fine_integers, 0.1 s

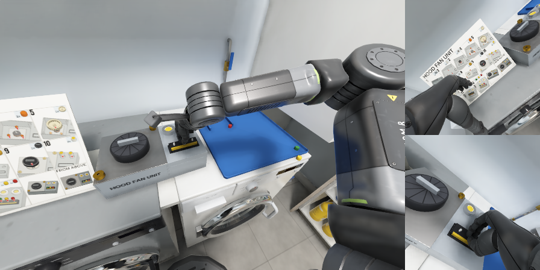R 465 -93 120, 3 3 -100, 100 6 3, 0, tips 15 42 121, 23 52 123, 5 52 123, -10 40 59, -21 40 54. L 329 422 204, 0 0 -100, -100 9 0, 96, tips 15 12 123, 21 -106 124, 4 -106 125, -13 -107 122, -28 -104 102. Base. Head -20 35. Camera 136 -28 447, 69 -28 -67, -34 -94 5
46524,-9320,12014,-21575,-22808,-647,0,1470,4221,12124,2257,5183,12310,550,5245,12257,-988,4038,5903,-2141,4035,5363,32907,42211,20380,-21176,23207,-35,9600,1506,1200,12308,2108,-10565,12424,399,-10619,12530,-1252,-10691,12154,-2813,-10437,10222,0,0,0,-3503,6103

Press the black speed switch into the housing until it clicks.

46808,-9450,12218,-21609,-22797,-527,614,1522,3520,12277,2355,6141,12462,650,6246,12400,-988,3988,6111,-2090,3933,5569,33064,42177,20421,-21175,23208,-18,9600,1506,1200,12308,2108,-10564,12424,399,-10618,12530,-1252,-10691,12154,-2813,-10437,10222,16,-12,-3,-3498,6103
